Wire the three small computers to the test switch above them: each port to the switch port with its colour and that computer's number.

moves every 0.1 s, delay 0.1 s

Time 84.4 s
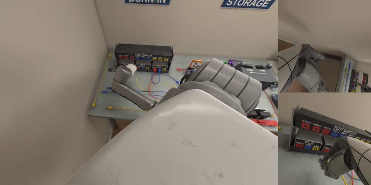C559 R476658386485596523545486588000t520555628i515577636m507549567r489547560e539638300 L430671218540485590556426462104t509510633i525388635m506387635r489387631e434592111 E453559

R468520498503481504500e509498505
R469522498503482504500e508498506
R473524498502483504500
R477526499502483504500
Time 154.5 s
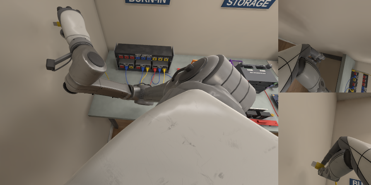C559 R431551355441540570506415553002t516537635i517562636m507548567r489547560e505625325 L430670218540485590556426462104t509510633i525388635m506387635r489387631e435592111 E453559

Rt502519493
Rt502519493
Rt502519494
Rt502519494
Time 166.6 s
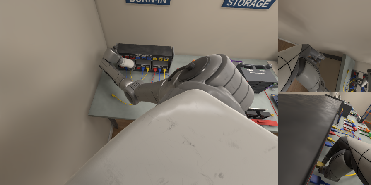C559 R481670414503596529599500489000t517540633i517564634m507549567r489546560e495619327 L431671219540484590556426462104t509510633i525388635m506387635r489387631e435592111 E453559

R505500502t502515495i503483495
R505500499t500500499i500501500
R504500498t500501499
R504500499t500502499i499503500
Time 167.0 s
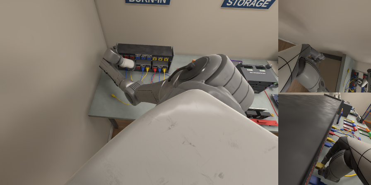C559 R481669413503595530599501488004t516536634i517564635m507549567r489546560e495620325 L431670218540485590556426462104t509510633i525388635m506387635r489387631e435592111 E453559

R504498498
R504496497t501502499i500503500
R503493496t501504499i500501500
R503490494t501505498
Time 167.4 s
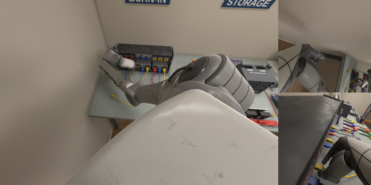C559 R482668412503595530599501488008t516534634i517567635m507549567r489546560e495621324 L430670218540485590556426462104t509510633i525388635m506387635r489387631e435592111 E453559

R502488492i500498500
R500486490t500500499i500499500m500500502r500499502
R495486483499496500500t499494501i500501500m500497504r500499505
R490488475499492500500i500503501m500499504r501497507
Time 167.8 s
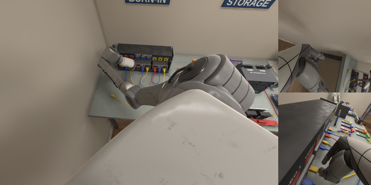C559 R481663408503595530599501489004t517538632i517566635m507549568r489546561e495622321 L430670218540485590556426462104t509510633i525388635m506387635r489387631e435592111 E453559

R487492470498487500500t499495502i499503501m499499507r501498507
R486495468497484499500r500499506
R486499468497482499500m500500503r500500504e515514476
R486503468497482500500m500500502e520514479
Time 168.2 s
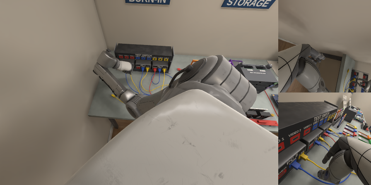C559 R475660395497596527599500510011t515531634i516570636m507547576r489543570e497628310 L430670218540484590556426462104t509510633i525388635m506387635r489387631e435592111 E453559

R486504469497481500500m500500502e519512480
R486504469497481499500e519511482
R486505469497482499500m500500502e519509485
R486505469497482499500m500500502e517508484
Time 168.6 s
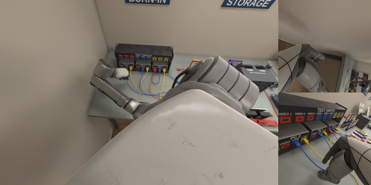C559 R467661381492597521593500538011t515531635i516570636m507547577r489543571e506634301 L430671218540484590556426462104t509510633i525388635m506387635r489387631e434592111 E453559

R485504469497481499500m500500502e514507483
R486504469497481499500m500500502e513506482
R486505469497482499500e515505487
R486507469497482499500e519504496
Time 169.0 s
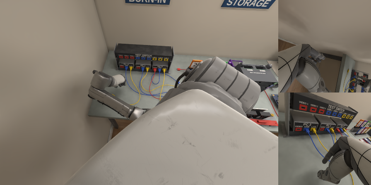C559 R460664367489598515578500563011t515531635i516570636m507547580r489543571e513637294 L430671218540484590556426462104t509510633i525388635m506387635r489387631e435592111 E453559

R487512472498482498500e519504498
R489517476498483498500e516504495
R493521484498488499500
R498521493499494500500
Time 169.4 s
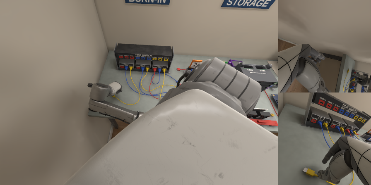C559 R454670355489599509559499581011t515531635i516570636m507547580r489543571e520638291 L430670218540485590556426462104t509510633i525388635m506387635r489387631e434592111 E453559

R500512498
R501503500
hold
hold
R497505504
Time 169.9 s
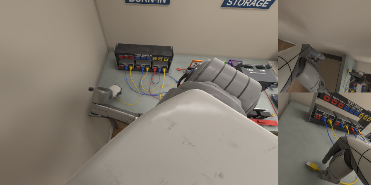C559 R454674354489599508557500582011t515531635i516570636m507547580r489543571e522639290 L430670218540485590556426462104t509510633i525388635m506387635r489387631e434592111 E453559

R492510508
R493511506
R497510503
R501508501
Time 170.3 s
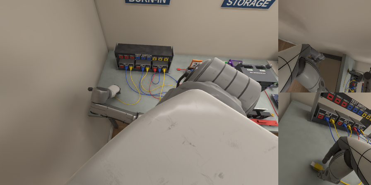C559 R451678356489599508557500582011t515531635i516570636m507547580r489543571e520638291 L430670218540485590556426462104t509510633i525388635m506387635r489387631e435592111 E453559

R502504500
hold
Rt500503500i500497500
Rt501506500i501494500
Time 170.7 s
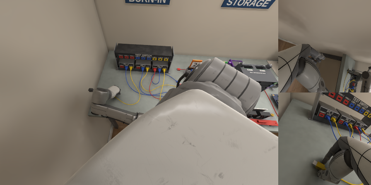C559 R451680356489599508557500582011t515532634i516570636m507547580r489543571e520638292 L430670218540485590556426462104t509510633i525388635m506387635r489387631e434592111 E453559

Ri501493500
Rt501506500i501493500
Rt501506500i501493500
Rt501510497i501491497
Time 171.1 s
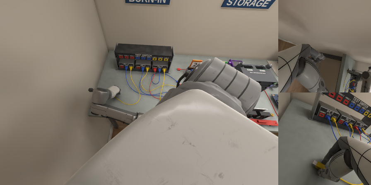C559 R451680356489599508557500582004t516535635i517564636m507547580r489543571e520638292 L430670218540484590556426462104t509510633i525388635m506387635r489387631e435592111 E453559

Rt503524491i504478490m500500497r500500497
Rt505537482i507466480
Rt505539480i507464479m500500496r500500497
Rt505539481i507463479m500500497r500500497
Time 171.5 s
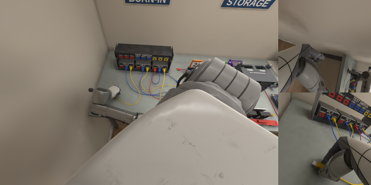C559 R451680356489599508557500582001t516537635i518562636m507547578r489543569e520638291 L430670218540484590556426462104t509510633i525388635m506387635r489387631e435592111 E453559

Rt505539481m500500497r500500497
Rt505539481m500500497r500500497
Rt505539481m500500497r500501497
R501499500t505539481m500500497r500501497
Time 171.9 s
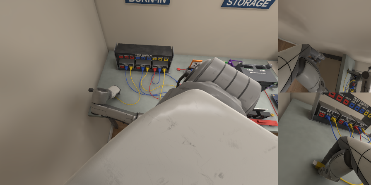C559 R451680356489599508557500582001t516537634i517562635m507547574r489543565e520638291 L430670218540485590556426462104t509510633i525388635m506387635r489387631e435592111 E453559

R501489500t505539481m500500497r500501497
R501477500t505539481m500500497r500501498e498499504
R501465500500502500500t505539481m500500497r500501498e495498505
R503457501500504500500t505539481m500501498r500501499e489497505
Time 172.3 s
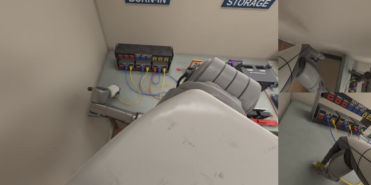C559 R451675356489599508557500582001t516537634i517562635m507547570r489545561e520638292 L430670218540485590556426462104t509510633i525388635m506387635r489387631e435592111 E453559

R508453503500508500500t505539481m500501498r500501499e484496505
R515453506500513500500t505539481m500501499e479496501
R527462511500516500500t505539481e478496490
R538473516500517499500t505539481e480497483
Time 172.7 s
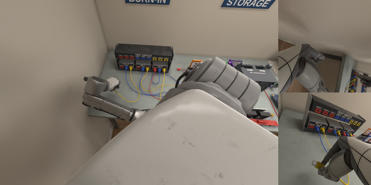C559 R454656358489599510566500575001t516537634i517562635m507548568r489546560e514637293 L430671218540484590556426462104t509510633i525388635m506387635r489387631e434592111 E453559

R546483518500517499500t505539481e487498486
R549489519500517499500t505539481e493499492
R550492519500516499500t505539481e496499498
R549493520501516499500t505539481e496499502
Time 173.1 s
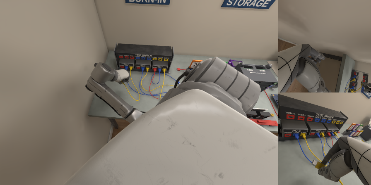C559 R473647365491599511583501556002t516537634i517562635m507548568r489546560e508636288 L430671218540484590556426462104t509510633i525388635m506387635r489387631e435592111 E453559

R549493520501517499500t505539481e495498506
R549492520501517498500t505539481e495497510
R549492520501517498500t505539481e495497514
R550493520500516499500t505539481e496497517
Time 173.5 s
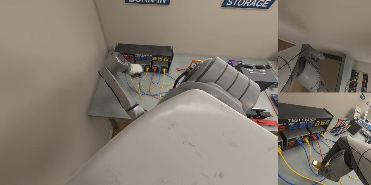C559 R493644374495599513594500534002t516537634i517562635m507548568r489546560e506635290 L430671218540485590556426462104t509510633i525388635m506387635r489387631e434592111 E453559

R550493520500516499500t505539481e497496521
R549494521501516499500t505539481e499495523
R546496521501516499500t505539481e503495525
R542499519500515499500t505539481e506496525
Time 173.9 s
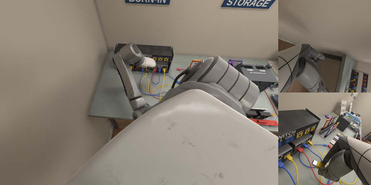C559 R515641383499599514599500511002t516537634i517562635m507548568r489546560e505634299 L430670218540485590556426462104t509510633i525388635m506387635r489387631e434592111 E453559

R536502518500512499500t505539481e503496522
R530504516501510499500t505539481e495494516
R524506513501506499500t505539481e491494510
R517506510t505539481e492495506
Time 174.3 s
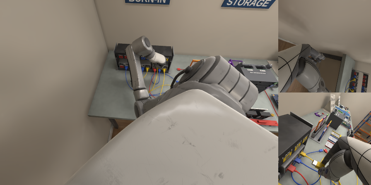C559 R530642390502599514600499491002t516537634i517562635m507548568r489546560e505631308 L430670218540485590556426462104t509510633i525388635m506387635r489387631e434592111 E453559

R510504505500501499500t505539481e495497503
Rt505539481
Rt505539481
Rt505539481
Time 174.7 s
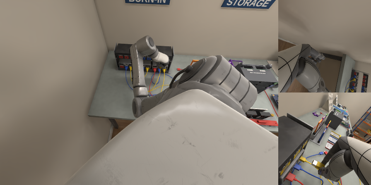C559 R535644393503599514599499489002t516537634i517562635m507548568r489546560e503630310 L430671218540485590556426462104t509510633i525388635m506387635r489387631e434592111 E453559

R501499501t505539481
R502499509t505539481
R503499518501500500500t505539481
R503499522501499500500t505539481
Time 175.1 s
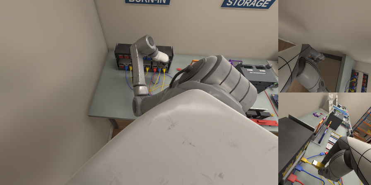C559 R535643396503599514599498489002t516537634i517562635m507548568r489546560e503630312 L430671218540485590556426462104t509510633i525388635m506387635r489387631e434592111 E453559

R502499522t505539481
R502499516t505539481
R502499509t505539481
R502499505t505539481
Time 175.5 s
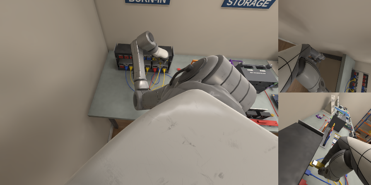C559 R536643404503599514599498490002t516537634i517562635m507548568r489546560e504627318 L430671218540485590556426462104t509510633i525388635m506387635r489387631e434592111 E453559

R501499504t505539481
R501500504t505539481
R502500504t505539481
R502500504t505539480
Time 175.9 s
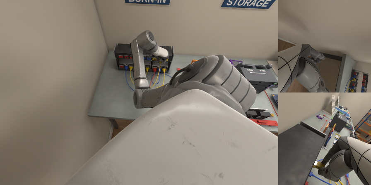C559 R536644406503599514599498490002t516537634i517562635m507548568r489546560e504626321 L430671218540485590556426462104t509510633i525388635m506387635r489387631e434592111 E453559

R501500504501500500500t505539480
R501500504t505539480
R501500505t504538481
R501501506t504538481
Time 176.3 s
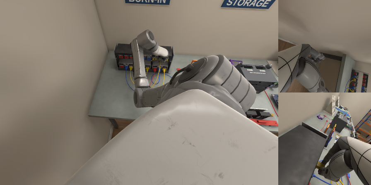C559 R536644408503599515599498490001t516538634i517562636m507548568r489546560e504626322 L430671218540485590556426462104t509510633i525388635m506387635r489387631e434592111 E453559

R502501507t504538481
R502501509t504538481
R502501509t504538481
Rt504538481
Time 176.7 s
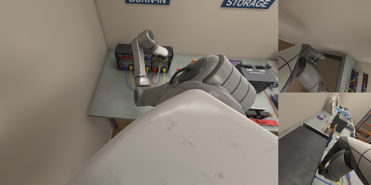C559 R536644410503599515599498489001t516538634i517562636m507548568r489546560e505625324 L430671219540484590556426462104t509510633i525388635m506387635r489387631e434593112 E453559

Rt505538481
Rt505538481
Rt505538481
Rt504530487i506471486
R501501503t501511497i502489497
R501501499t500499500i500501500
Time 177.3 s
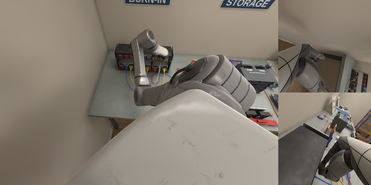C559 R536644410503599515599498490002t516537634i517562636m507548568r489546560e505625325 L430671219540484590556426462104t509510633i525388635m506387635r489387631e435593112 E453559

hold
hold
R500498498t500500499i500500499
R500495496t500498500i500502500
